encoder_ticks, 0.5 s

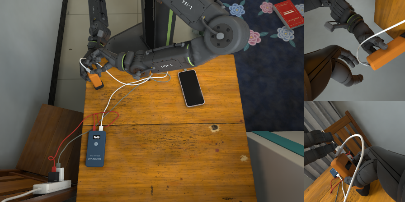R joints 9 -1 -68 92 -51 -27 141, 356 255 731, 12 97 -20, 99 -12 3, 30, tips 14 17 105, 20 59 105, 6 59 105, -8 36 47, -18 35 42. L joints 65 105 -115 137 46 23 -77, 347 261 813, 96 -13 -26, 15 99 6, 26, tips 13 -20 104, 20 -58 105, 5 -59 105, -9 -33 55, -18 -33 50. Torso joints 593. Base. Camera 364 714 1551, -17 -29 -94, -85 53 0
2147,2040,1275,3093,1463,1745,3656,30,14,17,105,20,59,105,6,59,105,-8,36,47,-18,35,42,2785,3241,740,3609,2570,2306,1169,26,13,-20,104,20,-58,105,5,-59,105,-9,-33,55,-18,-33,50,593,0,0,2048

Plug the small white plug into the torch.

2147,2040,1275,3092,1463,1745,3656,15,14,32,101,19,52,104,5,51,103,-9,36,48,-18,35,43,2289,3268,1334,3648,2214,2141,1658,27,12,-19,104,20,-59,105,5,-59,105,-9,-33,55,-18,-33,49,593,0,0,2048
